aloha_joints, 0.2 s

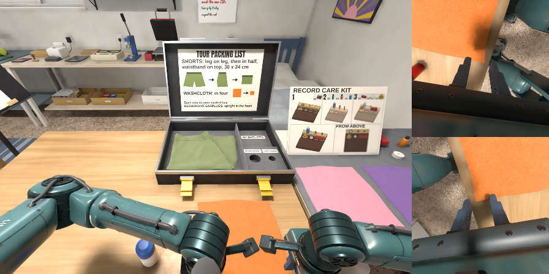R joints 41 61 -74 143 55 -91 -11, 239 -198 848, 0 1 -100, 100 0 0, 33. L joints 60 15 -93 125 60 -98 20, 232 1 854, 0 0 -100, -100 0 0, 34. Torso joints 408. Base. Head 0 38. Camera 115 0 1349, 79 0 -62, 0 -100 0
[1.056, 0.254, -1.629, 2.187, 1.051, -1.708, 0.346, 0.31, 0.722, 1.062, -1.298, 2.499, 0.955, -1.585, -0.200, 0.30, 0.408, 0.000, 0.000, 0.000, 0.000, 0.663]

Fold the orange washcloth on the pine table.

[1.052, 0.251, -1.632, 2.188, 1.046, -1.707, 0.351, 0.31, 0.715, 1.062, -1.304, 2.499, 0.945, -1.581, -0.198, 0.30, 0.408, 0.000, 0.000, 0.000, 0.002, 0.662]
